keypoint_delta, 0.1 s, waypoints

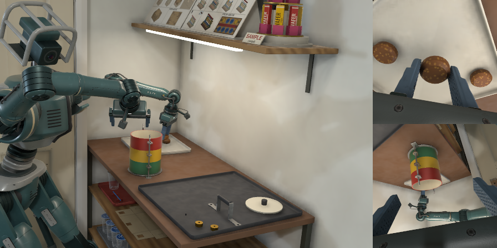R -178 435 1622, -6 70 71, -100 0 -8, 110. L -72 657 2232, -19 98 6, -34 -1 -94, 42. Base. Camera 725, 1 26 97, 100 -5 0

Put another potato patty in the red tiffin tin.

R500500500 L500443499502500504499500496 B500500500
